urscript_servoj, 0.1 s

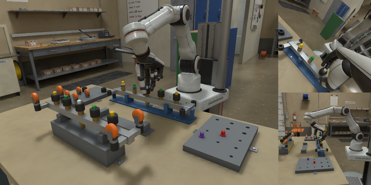R joints -19 28 77 -63 145 114, 525 121 104, 0 0 -100, -89 -46 0, 42, tips 19 35 176, 34 98 178, 9 98 178, -14 59 85, -31 57 76. Torso joints 404. Base. Camera 1085 815 402, -56 -76 -33, -79 61 -5
servoj([-0.3349, 0.4908, 1.3502, -1.0956, 2.5288, 1.9873])
rq_move(176)
set_thumb([0.019, 0.035, 0.176])
set_index([0.034, 0.098, 0.178])
set_middle([0.009, 0.098, 0.178])
set_ring([-0.014, 0.059, 0.085])
set_little([-0.031, 0.057, 0.076])
set_torso([0.404])
set_base([0.000, 0.000, 0.0000])

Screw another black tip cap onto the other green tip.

servoj([-0.3351, 0.4888, 1.3455, -1.1070, 2.5422, 1.9752])
rq_move(174)
set_thumb([0.020, 0.034, 0.176])
set_index([0.033, 0.099, 0.178])
set_middle([0.009, 0.099, 0.178])
set_ring([-0.014, 0.057, 0.091])
set_little([-0.030, 0.056, 0.079])
set_base([0.000, 0.000, -0.0001])
